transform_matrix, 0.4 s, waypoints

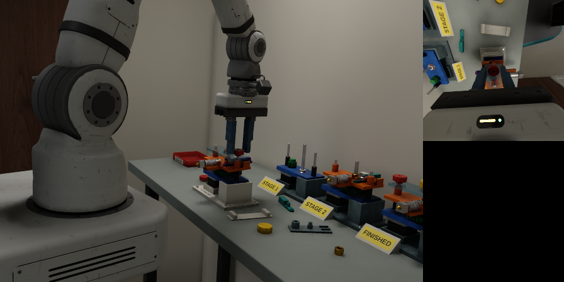R 460 61 134, -1 0 -100, -99 17 1, 32. Base. Camera -233 -660 349, 63 75 -20, 77 -64 5
matrix: -0.172 -0.985 -0.013 0.460 -0.985 0.172 0.003 0.061 0.000 0.014 -1.000 0.134; gripper: 0.032
base: 0.000 0.000 0.000

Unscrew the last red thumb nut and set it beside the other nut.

matrix: -0.888 -0.459 -0.014 0.460 -0.459 0.889 -0.003 0.062 0.014 0.004 -1.000 0.134
